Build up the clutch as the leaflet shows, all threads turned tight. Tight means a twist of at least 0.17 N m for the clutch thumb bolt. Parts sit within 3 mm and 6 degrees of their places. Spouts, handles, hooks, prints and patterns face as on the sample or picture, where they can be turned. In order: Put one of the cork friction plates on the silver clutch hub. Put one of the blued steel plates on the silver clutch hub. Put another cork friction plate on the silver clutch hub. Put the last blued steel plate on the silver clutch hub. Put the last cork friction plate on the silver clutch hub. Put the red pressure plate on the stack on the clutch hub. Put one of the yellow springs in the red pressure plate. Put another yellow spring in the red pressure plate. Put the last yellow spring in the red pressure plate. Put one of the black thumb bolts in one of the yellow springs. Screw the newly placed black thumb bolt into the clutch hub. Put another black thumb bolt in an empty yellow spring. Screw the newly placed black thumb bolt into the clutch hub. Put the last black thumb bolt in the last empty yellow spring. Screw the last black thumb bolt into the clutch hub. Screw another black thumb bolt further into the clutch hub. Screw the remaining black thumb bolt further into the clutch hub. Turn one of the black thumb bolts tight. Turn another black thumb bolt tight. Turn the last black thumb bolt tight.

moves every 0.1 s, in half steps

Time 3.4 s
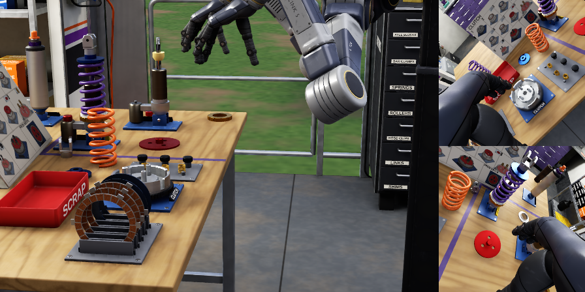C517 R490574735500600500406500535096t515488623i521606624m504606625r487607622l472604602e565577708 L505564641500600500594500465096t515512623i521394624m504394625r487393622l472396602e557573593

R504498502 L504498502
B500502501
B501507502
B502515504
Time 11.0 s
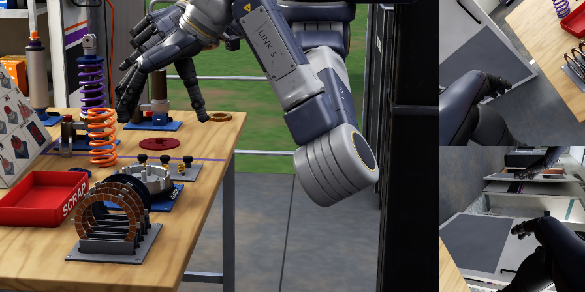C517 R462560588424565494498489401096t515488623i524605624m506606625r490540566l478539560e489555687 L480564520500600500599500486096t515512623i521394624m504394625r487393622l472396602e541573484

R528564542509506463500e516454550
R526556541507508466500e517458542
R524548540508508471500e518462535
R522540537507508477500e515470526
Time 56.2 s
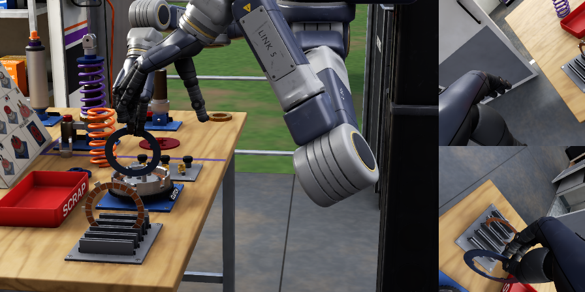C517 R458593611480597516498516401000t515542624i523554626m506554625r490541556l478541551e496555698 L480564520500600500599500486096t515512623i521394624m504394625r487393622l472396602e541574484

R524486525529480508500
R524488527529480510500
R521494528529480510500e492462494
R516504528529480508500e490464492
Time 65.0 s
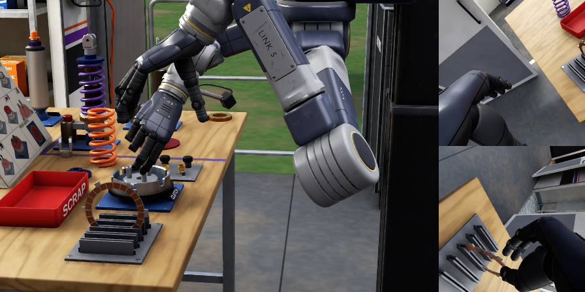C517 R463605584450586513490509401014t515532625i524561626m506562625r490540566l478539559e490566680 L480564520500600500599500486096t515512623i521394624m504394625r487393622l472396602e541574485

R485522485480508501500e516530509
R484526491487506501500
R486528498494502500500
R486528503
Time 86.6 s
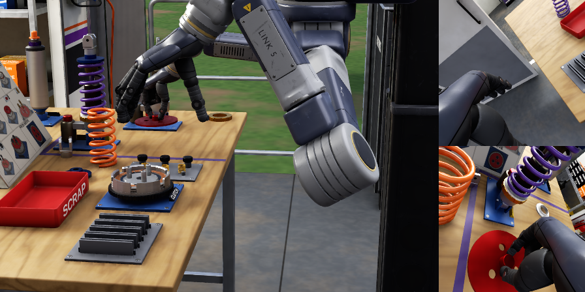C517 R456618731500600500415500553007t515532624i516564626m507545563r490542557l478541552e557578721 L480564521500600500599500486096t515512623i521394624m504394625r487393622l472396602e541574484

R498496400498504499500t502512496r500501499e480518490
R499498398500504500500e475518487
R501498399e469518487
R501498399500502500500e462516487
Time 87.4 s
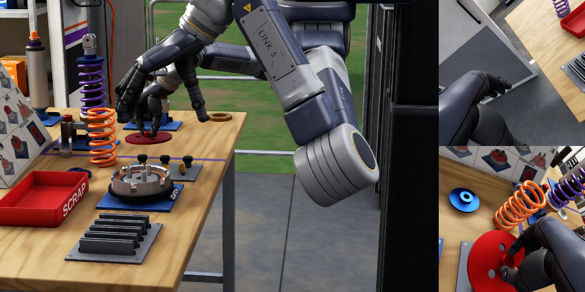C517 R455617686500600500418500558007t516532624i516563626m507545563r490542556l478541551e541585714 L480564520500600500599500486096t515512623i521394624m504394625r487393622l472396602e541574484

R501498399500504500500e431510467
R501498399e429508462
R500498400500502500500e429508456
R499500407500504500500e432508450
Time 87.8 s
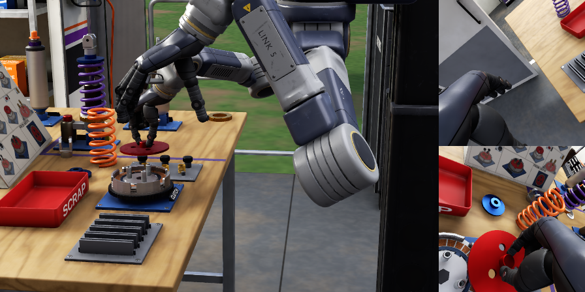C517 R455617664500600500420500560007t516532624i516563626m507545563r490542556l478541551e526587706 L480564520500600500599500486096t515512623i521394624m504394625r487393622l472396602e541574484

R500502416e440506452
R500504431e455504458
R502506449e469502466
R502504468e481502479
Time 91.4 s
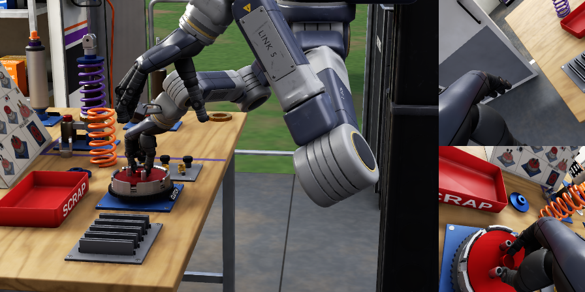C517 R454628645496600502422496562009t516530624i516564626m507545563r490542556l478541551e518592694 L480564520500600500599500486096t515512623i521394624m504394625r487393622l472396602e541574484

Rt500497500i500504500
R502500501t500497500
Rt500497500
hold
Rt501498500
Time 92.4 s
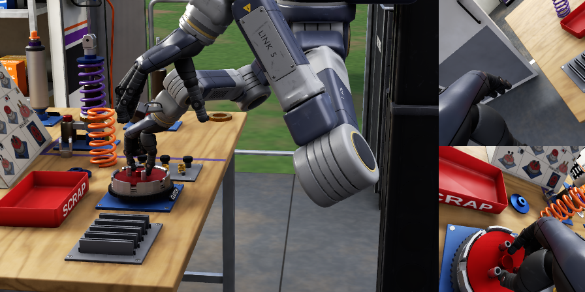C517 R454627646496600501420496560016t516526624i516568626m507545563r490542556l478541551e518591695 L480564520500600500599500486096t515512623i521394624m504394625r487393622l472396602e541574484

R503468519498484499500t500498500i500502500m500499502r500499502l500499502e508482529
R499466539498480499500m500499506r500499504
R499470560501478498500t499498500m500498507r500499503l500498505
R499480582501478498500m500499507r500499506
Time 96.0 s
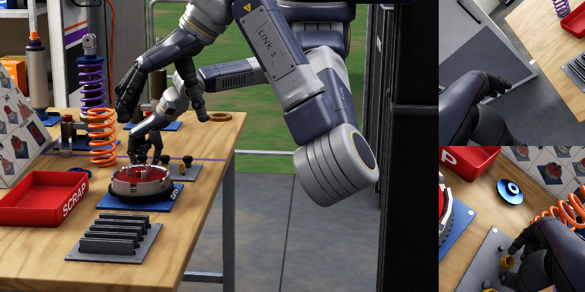C517 R452639688500600500401500513013t515528624i515567625m506544574r490540566l478539559e551583717 L480564520500600500599500486096t515512623i521394624m504394625r487393622l472396602e541574484

Rt500503500
Rt500503500i500496500
Rt500503500i500496500
Rt500503500i500496500
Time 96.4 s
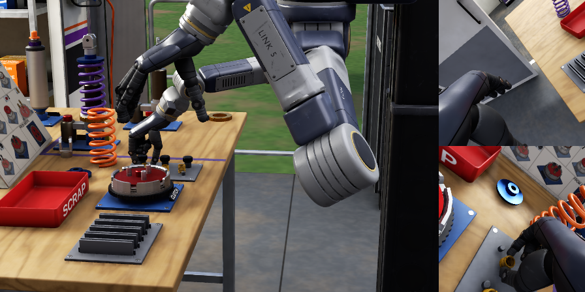C517 R452639688500600500401500513008t515531624i515563625m506544574r490540566l478539559e551583717 L480564520500600500599500486096t515512623i521394624m504394625r487393622l472396602e541574484

Rt499503500i500496500
Rt500501500i500499500
Rt500505498i500495498m500500499r500500499l501500499
R500500500t501509497i501491497m500500497r500500497l501500497
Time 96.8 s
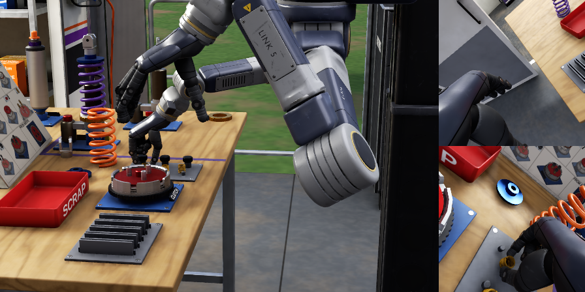C517 R452639688500600500401500513006t515532624i515562625m506544574r490540565l479539559e551583717 L480564520500600500599500486096t515512623i521394624m504394625r487393622l472396602e541574484

R500496500t501510497i501490497
R502488501t501510497i502490497m500500497r500500497
R501474498m500500497r500500497l501500498
R501458492t501510497m500500497l501501498e491482511
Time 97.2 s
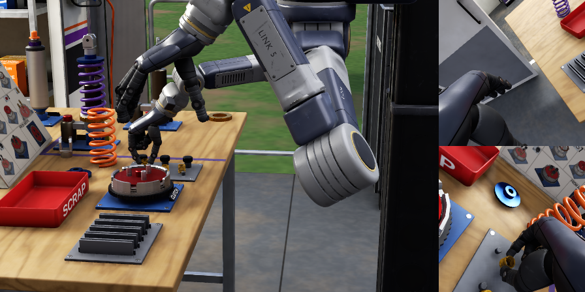C517 R452635688500600500401500513005t515532624i516561625m506544570r490540562l479539556e550582718 L480564520500600500599500486096t515512623i521394624m504394625r487393622l472396602e541574484

R503444482m500500497r500500497l500501498e486476514
R503434471m500500497r500500497l500500498e480478511
R506434455e472484506
R511444437m500500497r500501497l500501498e466492499
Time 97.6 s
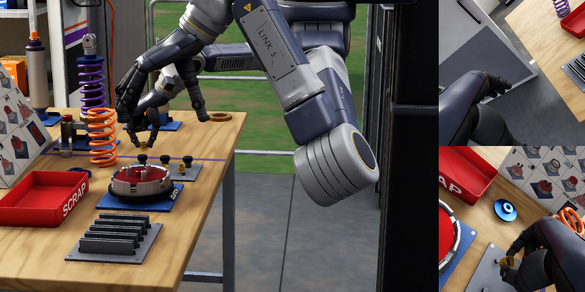C517 R453621680500600500401500513005t515532624i516561625m506544567r490540559l479540553e546577720 L480564521500600500599500486096t515512623i521394624m504394625r487393622l472396602e541574484

R516460424e460500492
R520476415m500500497e454508485
R521488413m500501498r499501499l500501499e453514478
R517498421e452516474
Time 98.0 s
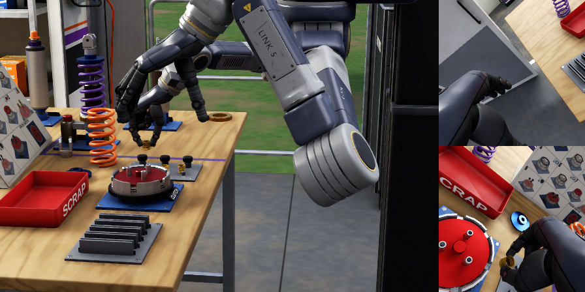C517 R457617661500600500401500513005t515532624i516561625m506545563r490541557l478541552e537579717 L480564520500600500599500486096t515512623i521394624m504394625r487393622l472396602e541574484

R514504434e458514476
R510510450m500500499r500502499
R505510467
R503508482
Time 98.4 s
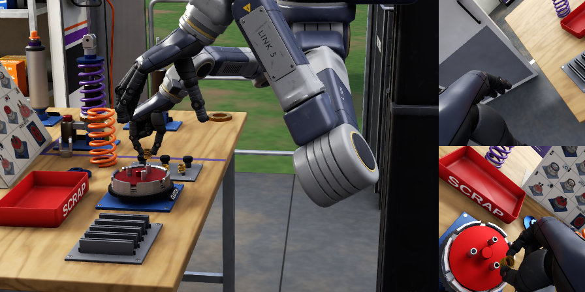C517 R458619652500600500401500513006t515532624i516561625m506545562r490543556l478542551e530582712 L480564520500600500599500486096t515512623i521394624m504394625r487393622l472396602e541574484

R504506491
hold
hold
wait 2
Rt502510498
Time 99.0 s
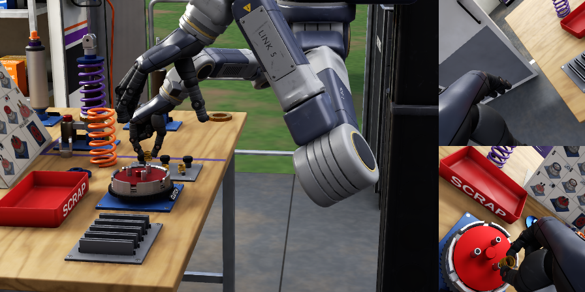C517 R458619651500600500401500513006t515532624i516561625m506545562r490543556l478542551e529583712 L480564520500600500599500486096t515512623i521394624m504394625r487393622l472396602e541574484

R501498503
hold
hold
hold
R502500501
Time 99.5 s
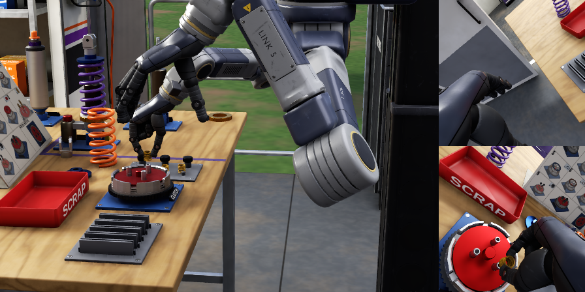C517 R458619651500600500401500513006t516532624i516561625m506545562r490543556l478542551e529582712 L480564520500600500599500486096t515512623i521394624m504394625r487393622l472396602e541574484

R502502501
R503506499
R504508500
R504510500
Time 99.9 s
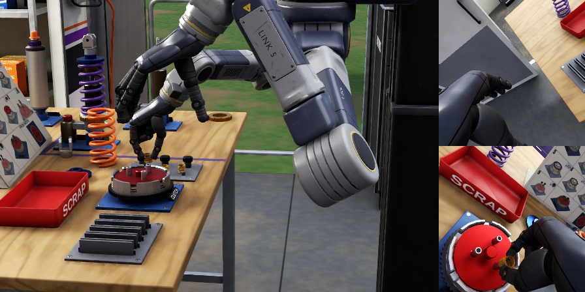C517 R458621651500600500401500513006t516532624i516561625m506545562r490543556l478542551e530583711 L480564520500600500599500486096t515512623i521394624m504394625r487393622l472396602e541574484

R503510499
R502510501
R502510501
R502510501
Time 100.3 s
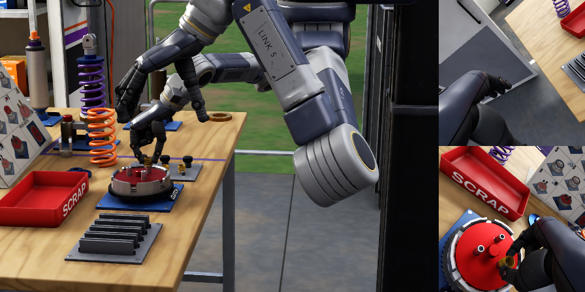C517 R458623651500600500401500513006t516532624i516561625m506545562r490543556l478542551e531584711 L480564520500600500599500486096t515512623i521394624m504394625r487393622l472396602e541574484

R502508501
R502508501
R502510501
R502510501t500505499i500495499
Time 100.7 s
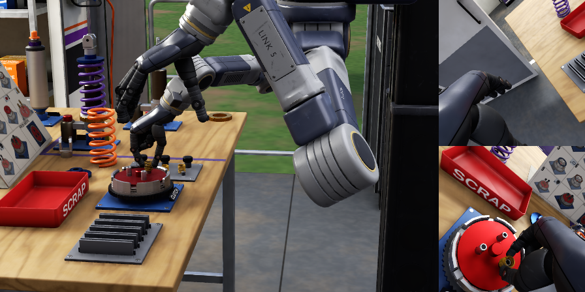C517 R458626651500600500401500513006t516532624i516561625m506545562r490543556l478542551e531585711 L480564520500600500599500486096t515512623i521394624m504394625r487393622l472396602e541574484

R502508501t499500500i500499500
R502506501t500499500i500502500
Rt500497500i500503500
Rt500496500i500504500
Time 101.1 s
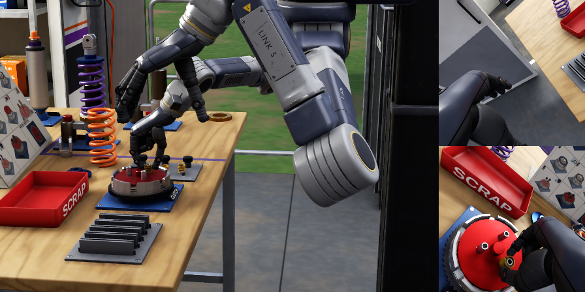C517 R458627651500600500401500513009t516530625i516564625m506545562r490543556l478542551e532586710 L480564520500600500599500486096t515512623i521394624m504394625r487393622l472396602e541574484

hold
Rt500497500m500499505r500499502l500499503
Rm500498507r500498506
Rt500499500m500498508r500498504l501498506
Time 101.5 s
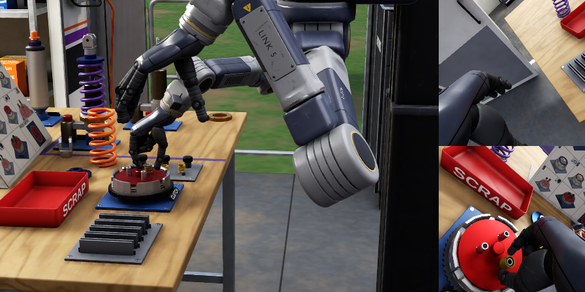C517 R458627651500600500401500513013t516527625i516567626m506543568r490542559l478541554e532586710 L480564520500600500599500486096t515512623i521394624m504394625r487393622l472396602e541574484

Ri499501500m500500504r500497504
Rm500500502r500498504l500500503
R502496501500498500500m500500502l500500502
R502494501500494500500m500500502l500500502e497488507
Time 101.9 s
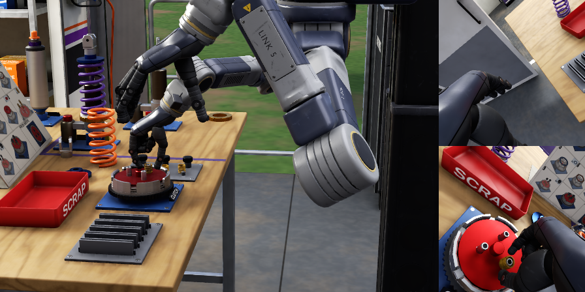C517 R458626651500600500401500512014t515526625i515568626m506543571r490539564l478540558e532585711 L480564520500600500599500486096t515512623i521394624m504394625r487393622l472396602e541574484

R501488503500488500500m500500502r500500502
R503480503500480500500m500500502r500501501
R503474508499474502500t500497500i500502500m500501502r500501501
R504474517499468502500r500501501
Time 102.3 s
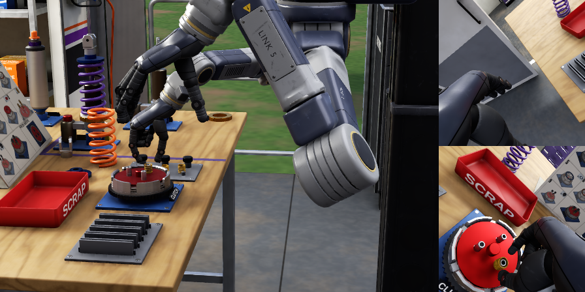C517 R459622652500600500400500495016t515525625i515569626m506543573r490540565l478540559e533581715 L480564520500600500599500486096t515512623i521394624m504394625r487393622l472396602e541574484

R508478529500466500500
R511484541501464498500e538450539
R513490548500464500500e544444540
R513492553500464500500
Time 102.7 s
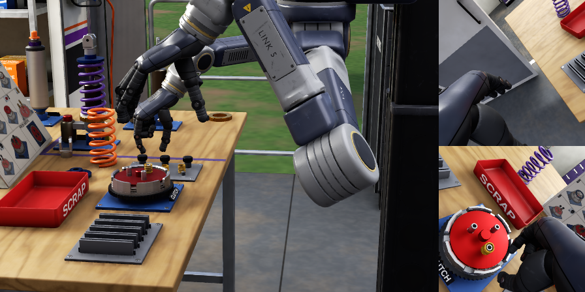C517 R461619661500600500405500469018t515523625i515570626m506543574r490540566l478540559e541570723 L480564520500600500599500486096t515512623i521394624m504394625r487393622l472396602e541574484

R514496555498464499500
R512500555498466499500
R512506550500466500500
R513514548500464500500
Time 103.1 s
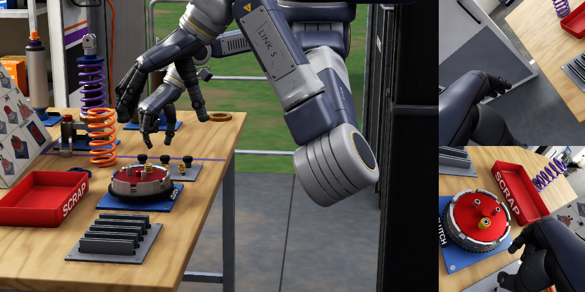C517 R463620673500600500416500445018t515523625i515570626m506543574r490540566l478540559e550561727 L480564520500600500599500486096t515512623i521394624m504394625r487393622l472396602e541574484

R511524548500464500500
R511528546500464500500
R510530539500462500500
R509532530500462500500e492520492
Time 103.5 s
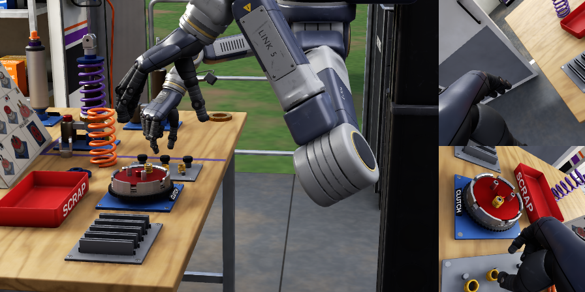C517 R465626682500600500435500424018t515523625i515570626m506543574r490540566l478540559e553564727 L480564521500600500599500486096t515512623i521394624m504394625r487393622l472396602e541574484

R507532520500466500500e485514494
R504528512500470500500
R502522505500476500500
R502514501500484500500
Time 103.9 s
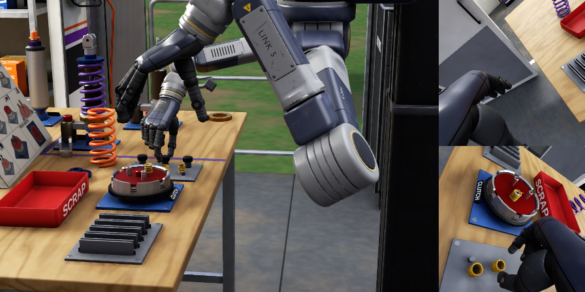C517 R465632685500600500451500413018t515523625i515570626m506543574r490540566l478540559e549568725 L480564521500600500599500486096t515512623i521394624m504394625r487393622l472396602e541574484

R502508501502492501500
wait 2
R503498499
hold
R502502501
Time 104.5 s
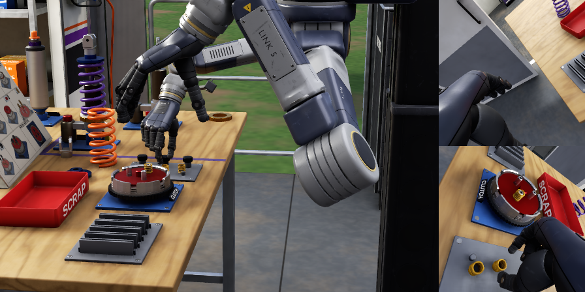C517 R465633685500600500453500412018t515523625i515570626m506543574r490540566l478540559e549568725 L480564521500600500599500486096t515512623i521394624m504394625r487393622l472396602e541574484

R502508501
R503514499
R503522499
R502522501
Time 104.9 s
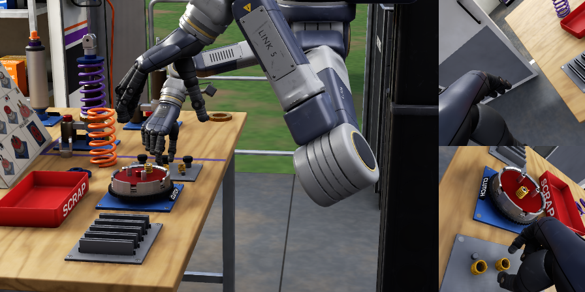C517 R465636685500600500453500412018t515523625i515570626m506543574r490540566l478540559e549570724 L480564520500600500599500486096t515512623i521394624m504394625r487393622l472396602e541574484

R500518500
R501510498
hold
R502500501
hold
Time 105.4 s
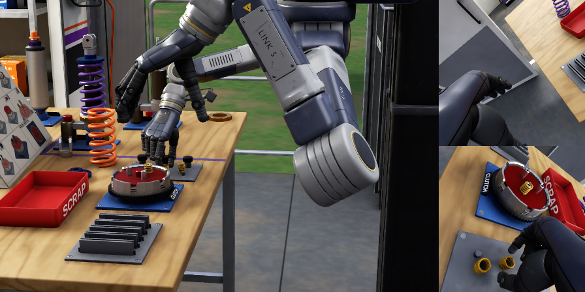C517 R465639685500600501453500412018t515523625i515570626m506543574r490540566l478540559e548571723 L480564520500600500599500486096t515512623i521394624m504394625r487393622l472396602e541574484

hold
Rt500506500i500494500
hold
Rt500506500i500494500
Rt499505500i500494500
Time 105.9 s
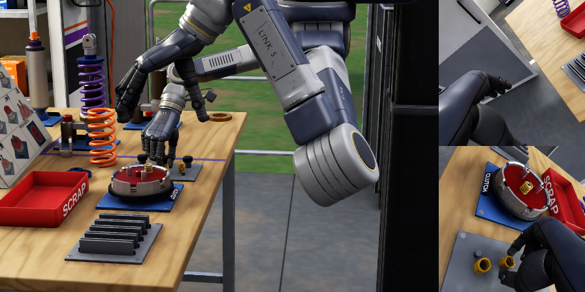C517 R465639685500600500453500412010t515529625i515565626m506543574r490540566l478540559e548572723 L480564521500600500599500486096t515512623i521394624m504394625r487393622l472396602e541574484

Rt499505500i500494500
Rt500505500i501494500
Rt501503499i501496499
Rt501507497i501492497m500500498r500500498l501500499
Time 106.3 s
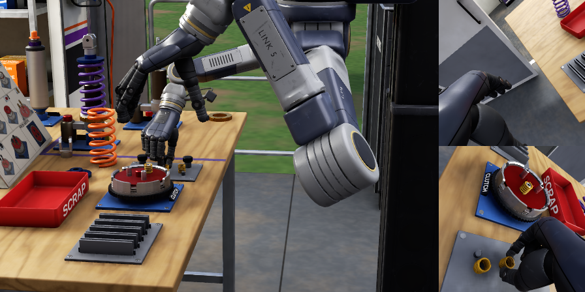C517 R465639685500600500453500412006t515531625i516561626m506544574r490540566l478540559e548571723 L480564520500600500599500486096t515512623i521394624m504394625r487393622l472396602e541574484

Rt502512496i502488496m500500497r500500497l501500497
Rm500500497
R503494499t502513496i502489496m500500497r500500497
R503488499500506500500m500500497r500500497l500500498e502490505
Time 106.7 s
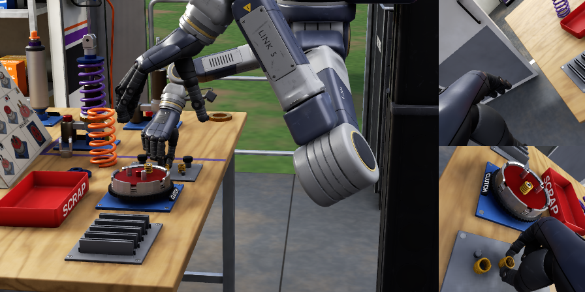C517 R465639684500600500453500412005t515532624i516560626m506544571r490540563l479540557e548571723 L480564521500600500599500486096t515512623i521394624m504394625r487393622l472396602e541574484

R501476498500514500500m500500497l500500498e508484508
R500462494500520500500t501511497m500500497r500500497l500500498e513478510
R497446486499526502500i501488496m500500497l500501498e514470512
R497436475499532502500m500500497r500501497l500501498e511462515
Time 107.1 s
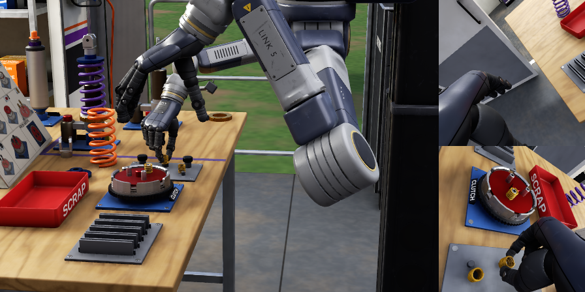C517 R465631683500600500441500420005t515532624i516561625m506544567r490540560l479540554e551566726 L480564521500600500599500486096t515512623i521394624m504394625r487393622l472396602e541574485

R494436461500534500500
R491446444500536500500m500500497r500501498l500501498
R488460430498536499500
R488476419498536499500
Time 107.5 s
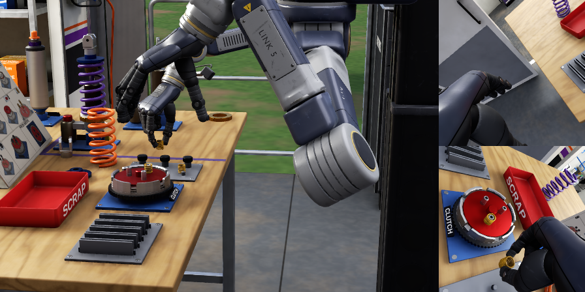C517 R463619671500600500422500438005t515532624i515561625m507544564r490541557l478541552e548558728 L480564520500600500599500486096t515512623i521394624m504394625r487393622l472396602e541574484

R488486413500536500500t502512497m500501499r499501499
R488488409499536502500
R487492415499534502500
R486498423499528502500r500502499l500500499
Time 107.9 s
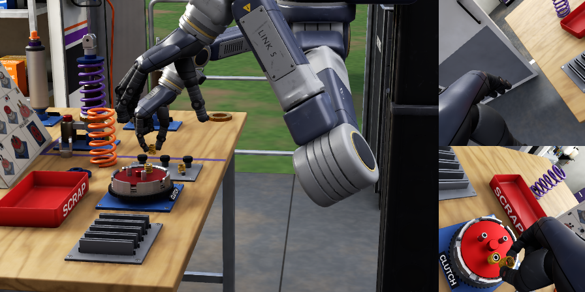C517 R460617652500600500408500460006t516532624i515561625m507545563r490542556l478542551e534562724 L480564520500600500599500486096t515512623i521394624m504394625r487393622l472396602e541574484

R487506436500520500500
R492510451500512500500e452522469
R494510467500506500500e468512478
R497510481e482508486
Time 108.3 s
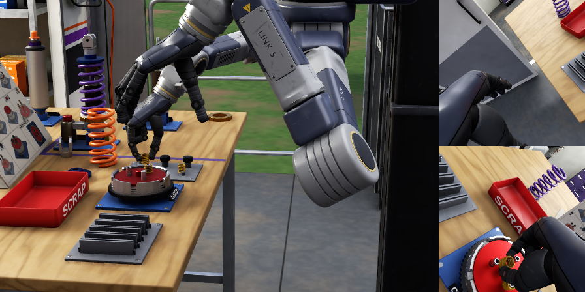C517 R457618640500600500405500469006t516532624i515561625m507545563r490543556l478542551e523568717 L480564520500600500599500486096t515512623i521394624m504394625r487393622l472396602e541574484

R499506491
hold
hold
hold
R502500501
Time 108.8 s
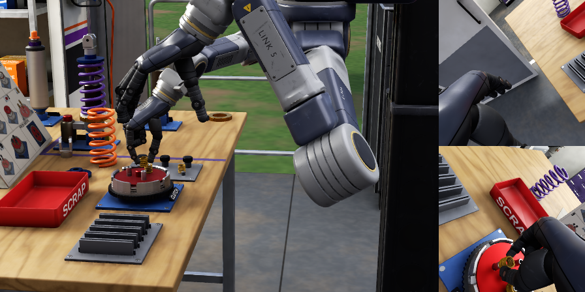C517 R457619639500600500405500470006t516532624i515561625m507545563r490543556l478542551e522569716 L480564520500600500599500486096t515512623i521394624m504394625r487393622l472396602e541574485

R502502501
R500506500
R499508502
R500508500
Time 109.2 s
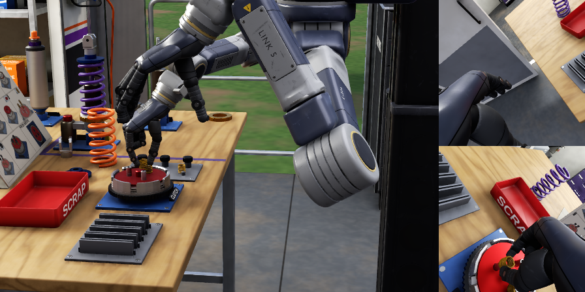C517 R457621639500600500405500469006t516532624i515561625m507545563r490543556l478542551e522569716 L480564520500600500599500486096t515512623i521394624m504394625r487393622l472396602e541574485

R502508501
R502510501
R501510503
R502510501
